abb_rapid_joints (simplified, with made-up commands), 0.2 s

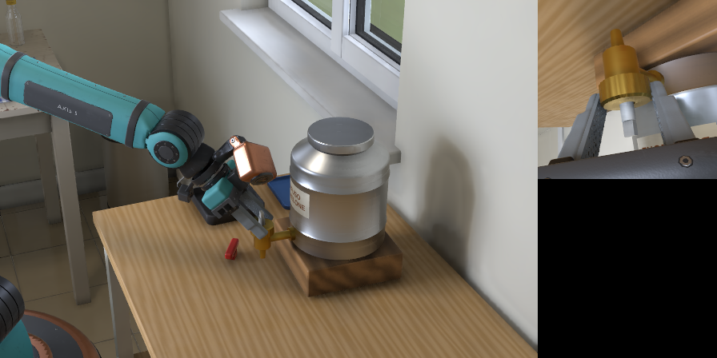R joints 13 -11 116 7 30 -9, 679 -129 965, 69 -10 -72, 14 99 0, 42. Camera 767 -1520 1843, -5 87 -49, 100 5 -1
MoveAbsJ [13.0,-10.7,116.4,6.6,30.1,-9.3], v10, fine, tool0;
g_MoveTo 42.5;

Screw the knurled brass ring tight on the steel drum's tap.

MoveAbsJ [7.9,-10.3,116.1,-20.7,31.9,28.9], v600, fine, tool0;
g_MoveTo 32.7;
